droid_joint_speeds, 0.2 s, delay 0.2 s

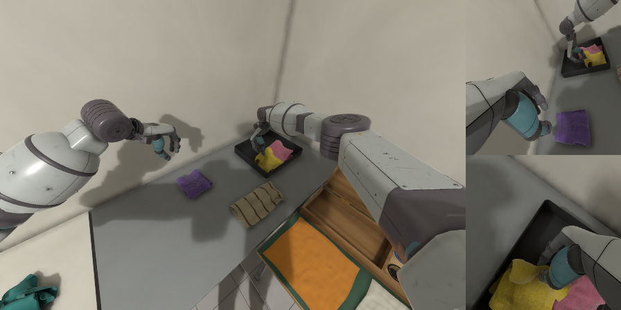R joints 94 27 -101 40 97 -69 -14, 851 -321 869, -49 -25 -83, 74 39 -55, 3, tips 17 49 152, 30 71 153, 6 74 154. L joints 64 49 -42 121 55 -76 25, 659 148 1106, 8 -4 -100, -86 50 -9, 24, tips 21 -36 153, 30 -81 155, 6 -81 154. Torso joints 531. Base. Head -10 42. Camera 157 -14 1514, 73 -13 -67, -17 -98 0

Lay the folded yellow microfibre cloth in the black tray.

[-0.05, -0.14, 0.03, -0.25, 0.02, -0.01, -0.12, 1.00, 0.000, 0.000, 0.000, 0.000, 0.000, 0.000, 0.000, 0.000, 0.000, 0.00, 0.00, 0.00, 0.00, 0.00, 0.00, 0.00, 0.80, 0.000, 0.000, 0.000, 0.000, 0.000, 0.000, 0.000, 0.000, 0.000, 0.000, 0.000, 0.000, 0.00, 0.00, 0.00]
